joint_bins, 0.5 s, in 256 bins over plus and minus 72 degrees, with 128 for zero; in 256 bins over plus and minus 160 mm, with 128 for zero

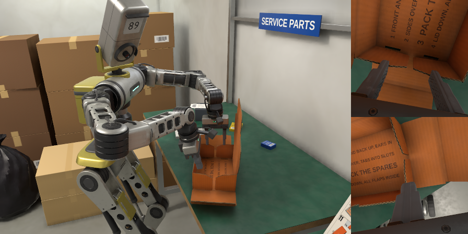R joints 91 61 -96 126 -102 72 64, 398 -188 919, 23 15 -96, 6 -99 -14, 0. L joints 79 28 -86 99 -102 90 -16, 436 76 884, 3 -1 -100, -100 -6 -3, 63. Torso joints 391. Base. Camera 522 -1091 1469, -20 91 -37, 98 21 -4

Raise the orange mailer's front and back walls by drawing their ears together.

118 140 134 73 172 132 52 0 128 128 128 128 128 128 128 147 128 128 128 128
